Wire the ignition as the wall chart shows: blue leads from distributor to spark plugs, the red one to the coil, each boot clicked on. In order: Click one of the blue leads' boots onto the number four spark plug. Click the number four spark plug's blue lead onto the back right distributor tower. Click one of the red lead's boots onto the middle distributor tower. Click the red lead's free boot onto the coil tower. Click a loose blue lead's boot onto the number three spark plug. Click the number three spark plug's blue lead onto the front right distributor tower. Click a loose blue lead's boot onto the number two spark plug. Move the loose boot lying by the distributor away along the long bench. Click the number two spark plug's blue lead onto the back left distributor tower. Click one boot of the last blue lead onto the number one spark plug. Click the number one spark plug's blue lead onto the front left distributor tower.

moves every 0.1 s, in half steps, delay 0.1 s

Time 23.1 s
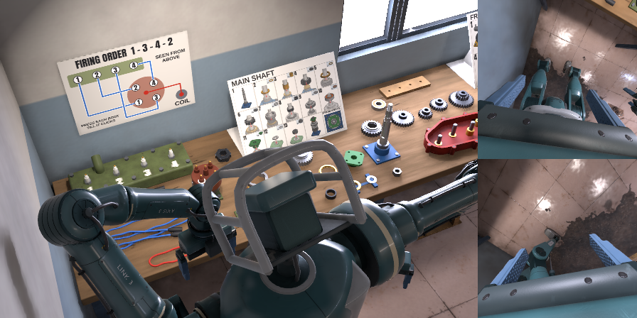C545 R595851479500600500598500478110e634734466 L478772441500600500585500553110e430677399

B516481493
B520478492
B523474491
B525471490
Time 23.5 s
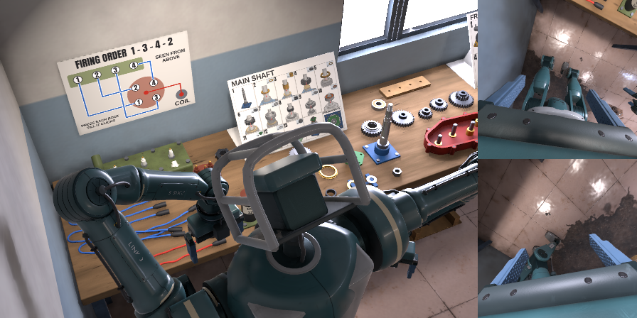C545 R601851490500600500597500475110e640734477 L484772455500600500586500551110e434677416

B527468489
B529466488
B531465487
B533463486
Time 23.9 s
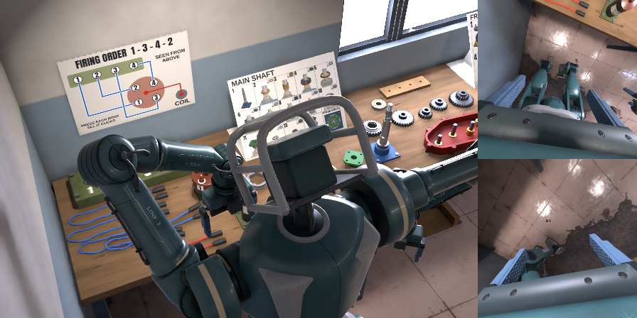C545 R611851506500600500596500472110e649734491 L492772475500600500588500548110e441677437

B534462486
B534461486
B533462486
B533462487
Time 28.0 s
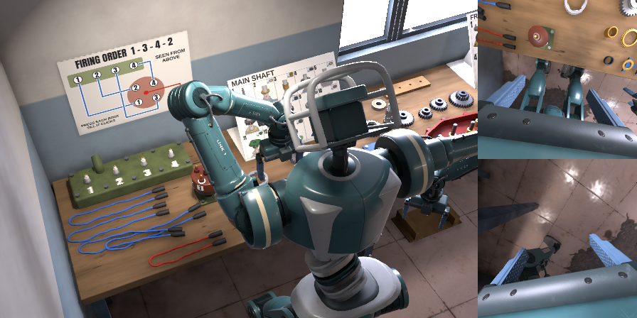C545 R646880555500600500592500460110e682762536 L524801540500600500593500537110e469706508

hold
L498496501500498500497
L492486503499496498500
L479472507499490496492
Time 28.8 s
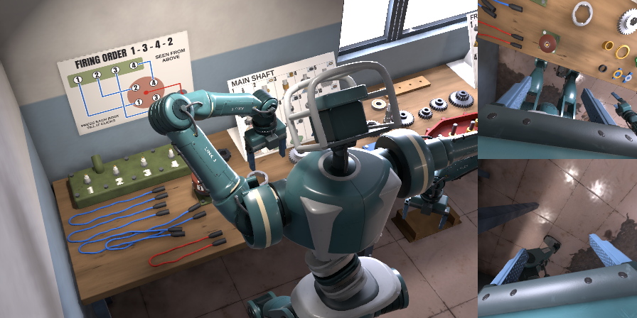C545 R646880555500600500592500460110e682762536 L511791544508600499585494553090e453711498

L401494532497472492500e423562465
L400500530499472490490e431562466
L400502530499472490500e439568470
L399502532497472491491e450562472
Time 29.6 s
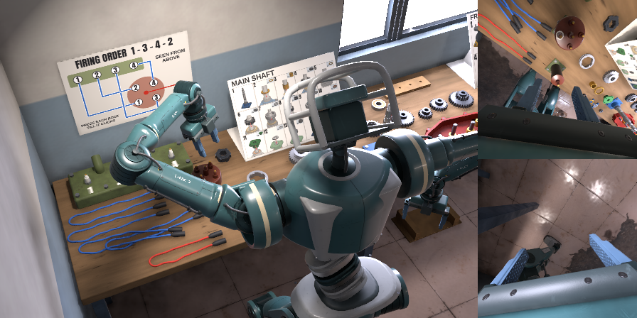C545 R646880555500600500592500460110e682762536 L468789559524597502554485583054e431736486

L401502532499472490500e489524499
L401502532497472492490e488532508
L399502532497472492500
L403504531499472490492
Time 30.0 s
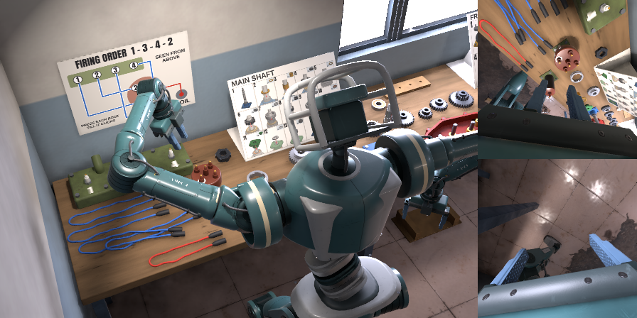C545 R646880555500600500592500460110e682762537 L446790566530595506534483592035e429742488

L403508531499472490500
L407520532499472490500
L419538528499472492500
L434560523499472492500
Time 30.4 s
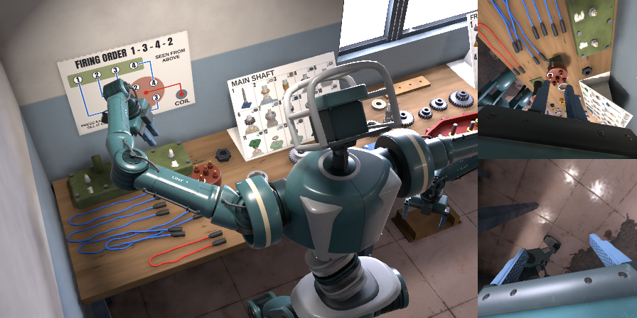C545 R646880555500600500592500460110e682762537 L426794573536592512513482598028e429746494

L453580518499470490500
L473594513497472491503e498536513
L484602508499472492500e494536506
L491604505499472492495
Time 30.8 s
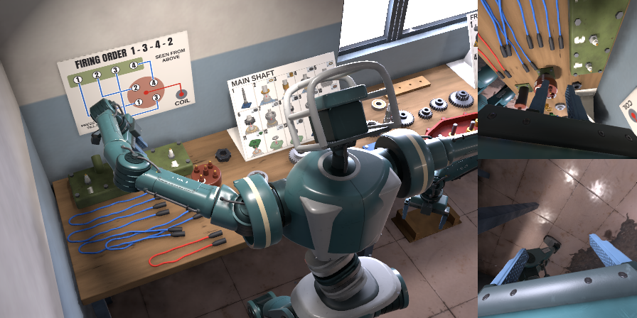C545 R646880555500600500592500460110e682762536 L419813576540590519490484598031e428754498

L492606503499472490500
L493602504499474490500
L493598504499476492500
L495584504500480494500
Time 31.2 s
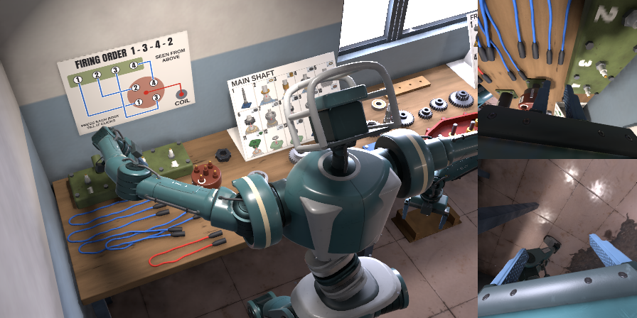C545 R646880555500600500592500460110e682762536 L417836577543587525470487594026e427765500

L496560501501488497500
L498534501500494500500
L498512501
hold
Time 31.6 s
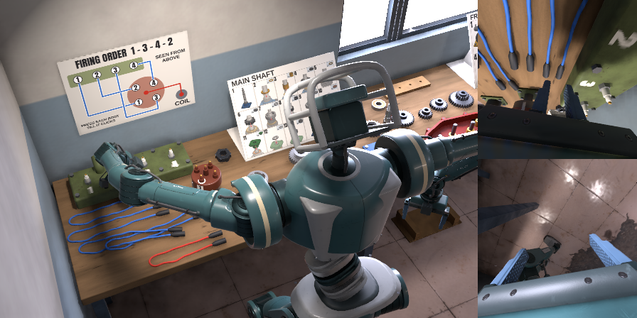C545 R646880555500600500592500460110e682762536 L417845577543586528464488592026e428770501

L500500500
hold
L501502502
L503506503501500497500
L509514508502500495500
L515528514502500493500
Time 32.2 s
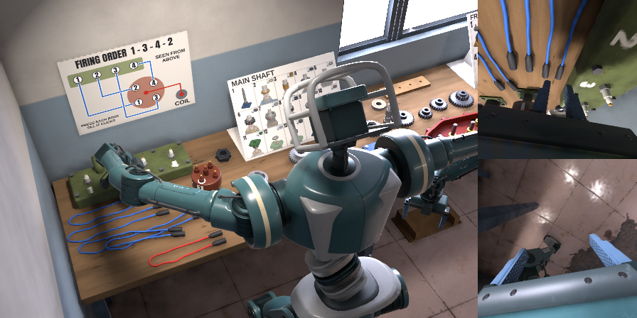C545 R646880555500600500592500460110e682762536 L418846578544585529464488592026e428772502

L521538518502500493500
L524542521504500492500
L524542519504500492500
L518536515504502492500
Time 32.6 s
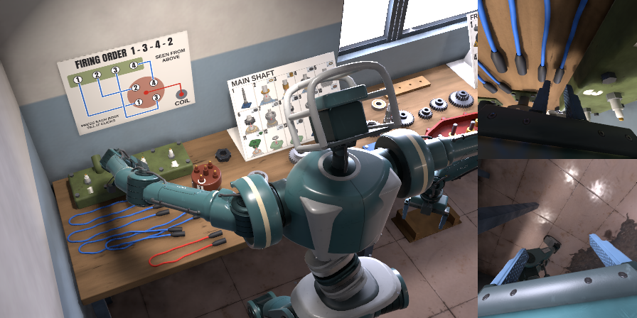C545 R646880555500600500592500460110e682762536 L423855582549582530463488592026e432779507

L512528511
L506522504
L503516501
L501510502
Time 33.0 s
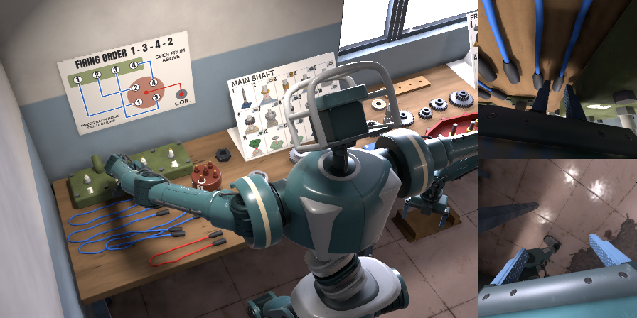C545 R646880555500600500592500460110e682762536 L424859584551580531464488592026e434783510

L503506501
hold
L499500498
L497500499500500500475
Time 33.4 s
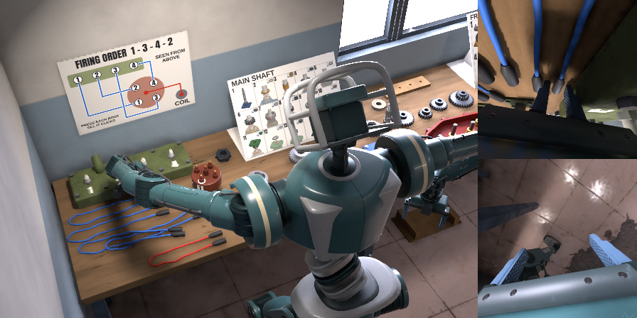C545 R646880555500600500592500460110e682762536 L424860584551580531463488592026e434784510

hold
hold
hold
hold
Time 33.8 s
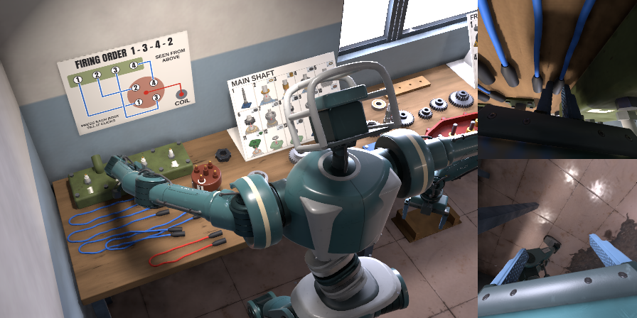C545 R646880555500600500592500460110e682762536 L424860584551580531463488592016e434784510

hold
L501488497
L502472495499500504500e482462485
L502450493496502514500e476434472
L502432493493504523500
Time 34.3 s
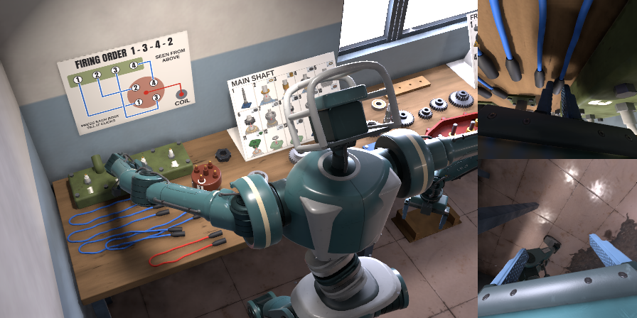C545 R646880555500600500592500460110e682762536 L425855583547583530465487593016e431776507

L502420493489506535500
L501416496486506545500e490422470
L502416499485508549500e495442480
L503416508486508551500e505446496
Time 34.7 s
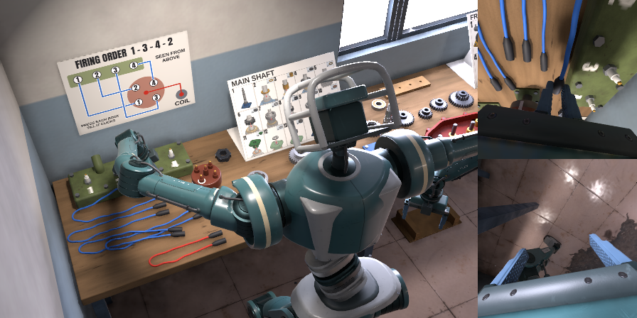C545 R646880555500600500592500460110e682762536 L425837581520596520474485595016e428760501

L509422520486508551500e517446524
L516430535486508551500e527456548
L524446551486508551500
L531464561485508549500
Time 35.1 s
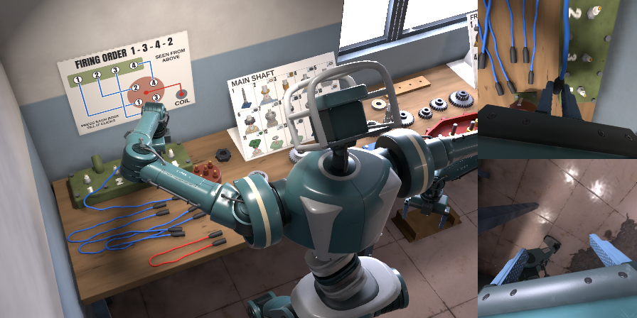C545 R646880555500600500592500460110e682762537 L429822588483598510485487598016e434750510

L537478570486508551500e570488601
L536492574486508551500e579510602
L531510572486508551500
L521522567488508551500e590546590
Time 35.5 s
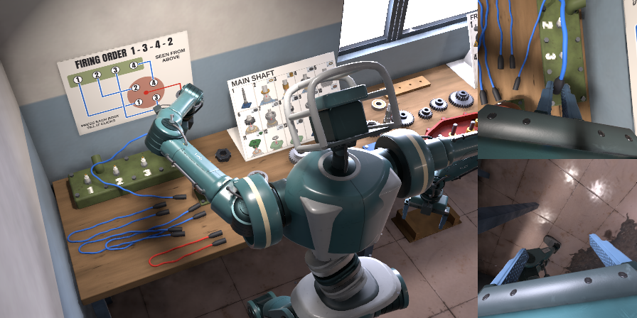C545 R646880555500600500592500460110e682762536 L436821603448586502494494600016e451751532

L508534554489508548500e580566572
L496544537489508542500e562580553
L487538519489506531500e539568527
L487528506494504519500
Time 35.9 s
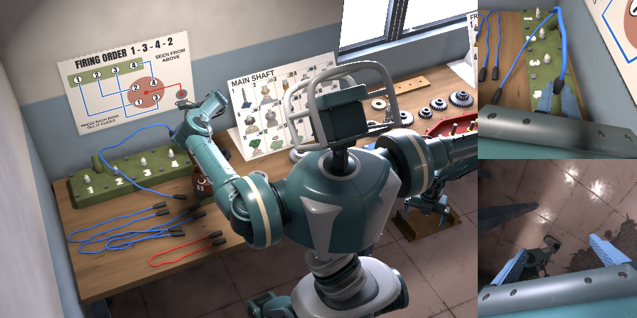C545 R646880555500600500592500460110e682762536 L436829612425566499500501600016e465766543

L492514501497502510500
hold
hold
hold
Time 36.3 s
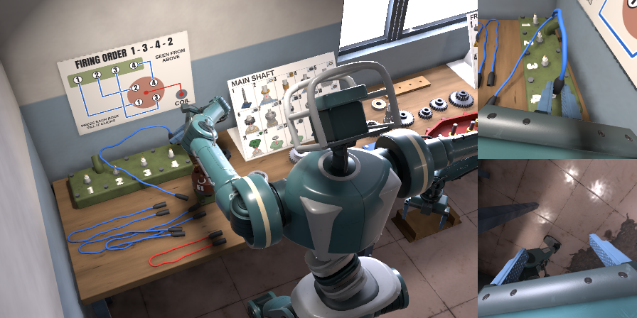C545 R646880555500600500592500460110e682762536 L435830612422563499501502600016e467768544

hold
L497504499
L497508499500502500500
L495516498
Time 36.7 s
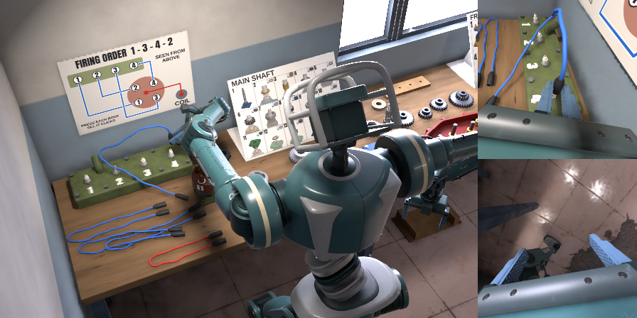C545 R646880555500600500592500460110e682762536 L435831612422563500501502600016e466768544

L494520496
L495522498
L497522499
L500520500
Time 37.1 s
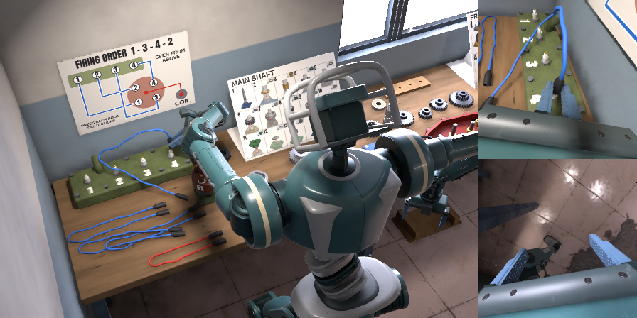C545 R646880555500600500592500460110e682762536 L434836612422563500501502600016e466771544

L500514500
L500512500
L500514500
hold
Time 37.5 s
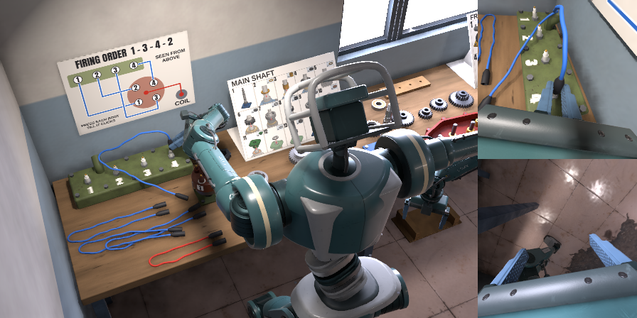C545 R646880555500600500592500460110e682762536 L434837612422562500501502600016e467772544

L500514500501502497500
hold
hold
L500504500
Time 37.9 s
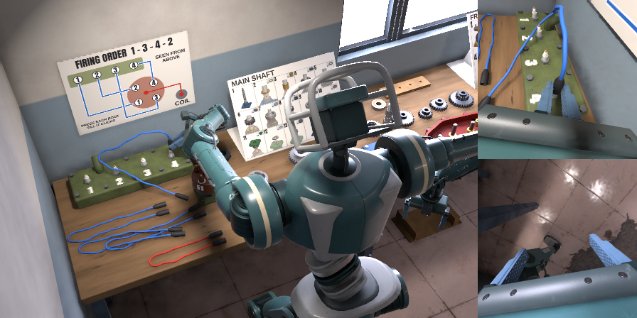C545 R646880555500600500592500460110e682762536 L434837612421562501501501600016e467772544

L498498501
L497496499
L494496496
L494502496
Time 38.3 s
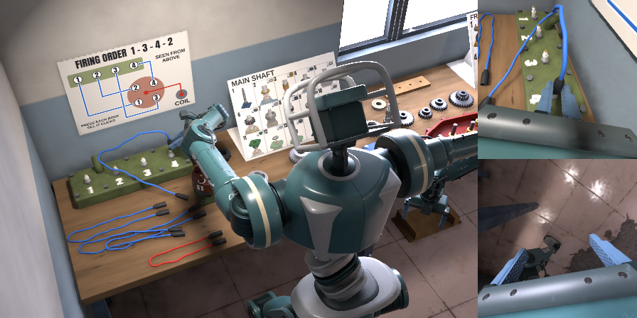C545 R646880555500600500592500460110e682762536 L434836611422563501502501600016e465771543

L497508499
L500512500
L502512499
L500508500
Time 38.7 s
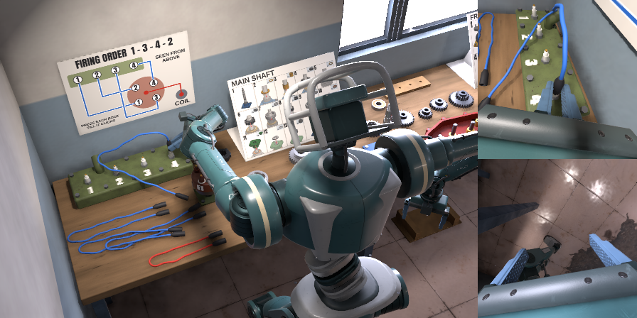C545 R646880555500600500592500460110e682762536 L433838611422563501502501600016e466772543

hold
hold
hold
L502514499
L501522497
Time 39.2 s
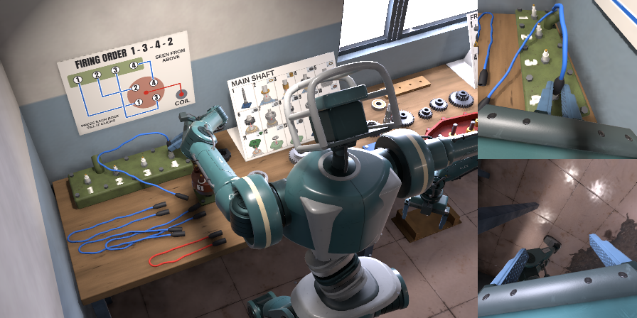C545 R646880555500600500592500460110e682762536 L433838611422562501502500600016e466773543

L503530497
L505528496
L505528496
L503528497
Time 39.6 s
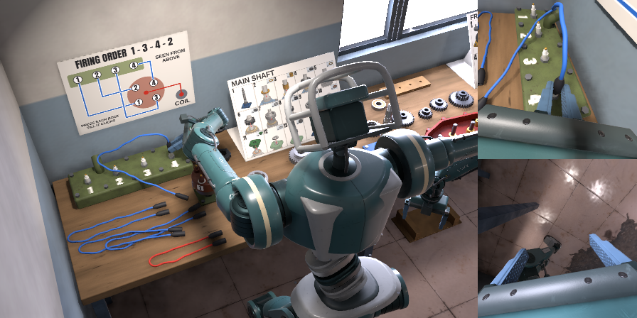C545 R646880555500600500592500460110e682762536 L433840611421561502502500600016e467775544

hold
L503520497
L503510497
L503500497
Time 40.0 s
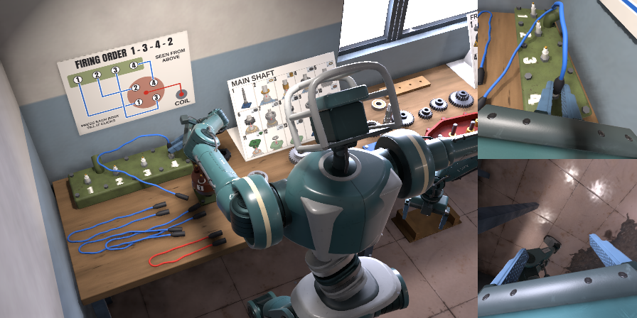C545 R646880555500600500592500460110e682762536 L433841611421561501502500600016e467775544

L503494497
L503490497
hold
hold
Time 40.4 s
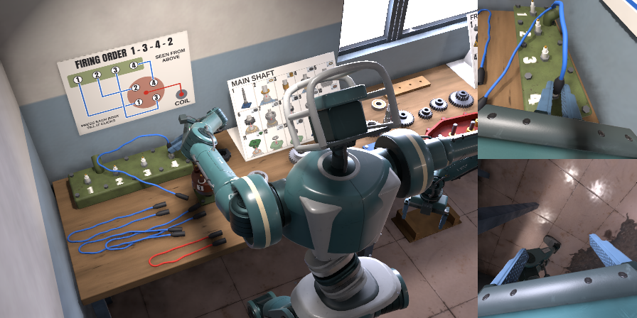C545 R646880556500600500592500460110e682762536 L433841611423563502502501600016e466774543

L503494497
L505498496498498501515
L509494497498498501506
L518486496497498499510
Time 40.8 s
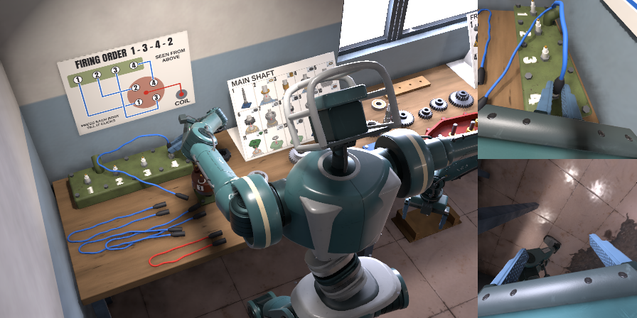C545 R646880555500600500592500460110e682762536 L434840611422563501502501600022e466774543

L534466501499500492500
L547446501501502483500
L550426498498504469500
L548416492498506456500
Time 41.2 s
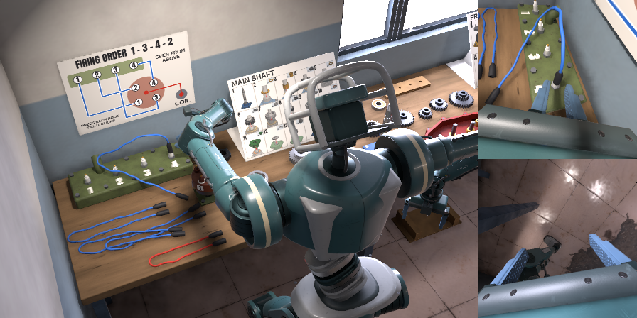C545 R646880555500600500592500460110e682762536 L443829611431572501504502600027e463764542

L535416478499508448500
L519426457498508444500
L498448433495508442500
L483472413495510442500
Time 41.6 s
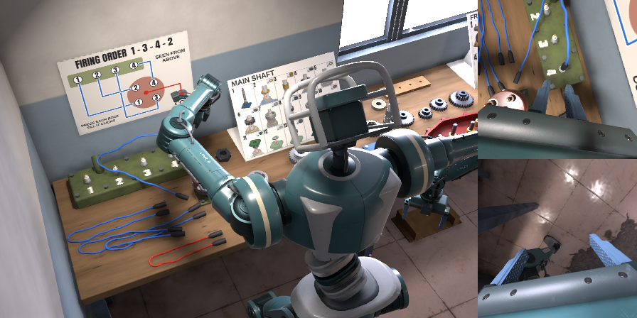C545 R646880555500600500592500460110e682762536 L447813602465593503511501599027e447753528

L473494403498508444500
L469512403498508444500
L472538412497508442500
L477562426497508442500
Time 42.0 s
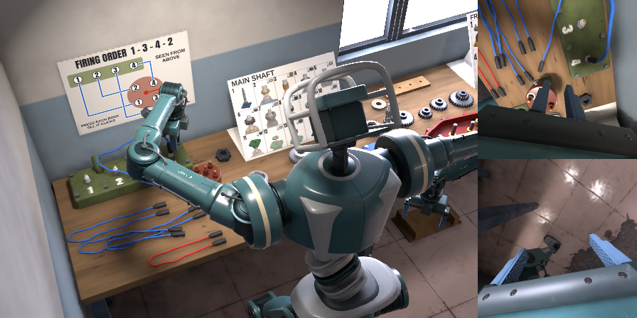C545 R646880555500600500592500460110e682762536 L441815582505600503518496598027e431758506

L482582447496508444500
L488594466496508446500
L495598480498508450500
L497592486498506458500
